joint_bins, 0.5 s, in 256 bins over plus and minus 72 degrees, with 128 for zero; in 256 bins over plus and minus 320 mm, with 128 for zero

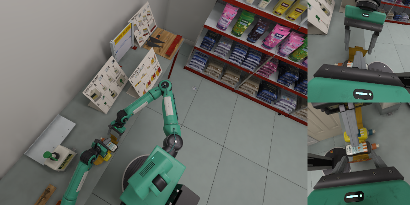R joints 95 51 -106 125 -77 41 -27, 456 -76 950, -2 64 -77, 100 2 0, 79. L joints 53 35 -59 124 -101 60 -12, 454 -35 981, 2 -79 -61, -100 -3 0, 0. Torso joints 611. Base. Camera 145 34 2143, 18 -41 -90, -80 -59 10

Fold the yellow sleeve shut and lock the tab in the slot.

128 128 128 128 128 128 128 177 132 116 123 123 120 131 136 3 128 128 128 128
